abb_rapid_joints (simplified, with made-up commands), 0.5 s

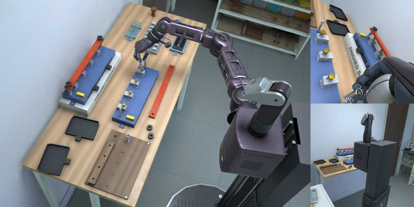R joints 81 79 -80 70 115 -61 -45, 495 -469 147, 4 3 -100, 87 49 5, 6, tips 12 28 105, 21 46 106, 5 47 106, -8 35 47, -18 35 43. Torso joints 704. Base. Camera 381 614 1284, 1 -59 -80, -99 -13 8
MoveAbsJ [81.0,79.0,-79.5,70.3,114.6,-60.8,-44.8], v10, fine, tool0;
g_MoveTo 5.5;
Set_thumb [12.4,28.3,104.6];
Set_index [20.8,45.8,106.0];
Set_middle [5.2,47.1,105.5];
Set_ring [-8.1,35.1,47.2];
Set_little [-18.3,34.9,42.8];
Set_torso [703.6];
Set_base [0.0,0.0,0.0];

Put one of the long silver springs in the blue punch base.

MoveAbsJ [79.8,76.1,-76.6,52.7,119.5,-68.6,-59.9], v150, fine, tool0;
g_MoveTo 0.0;
Set_thumb [15.0,43.2,99.6];
Set_index [18.9,38.5,103.9];
Set_middle [5.2,41.2,102.5];
Set_ring [-8.2,35.2,47.0];
Set_little [-18.0,34.9,42.8];
